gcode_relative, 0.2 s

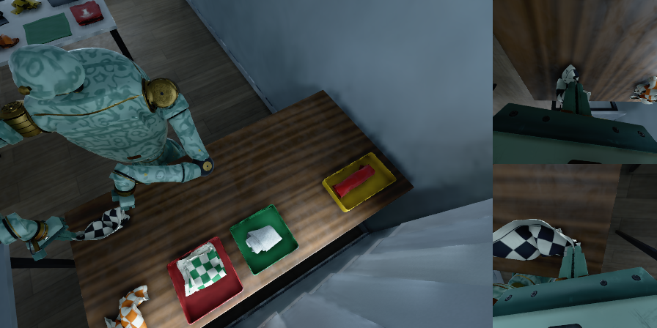R 467 -233 119, 3 15 -99, 52 -85 -11, 2. L 397 -27 114, 22 -41 -89, 97 19 15, 2. Base. Camera 729 399 1005, -41 10 -91, 24 97 0

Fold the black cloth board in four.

T1 G91 G1 X0.8 Y2.7 Z18.6 A0.1 B-2.3 C6.4 S3.5
T2 G91 G1 X5.7 Y11.0 Z21.7 A3.7 B-1.7 C-1.0 S3.4
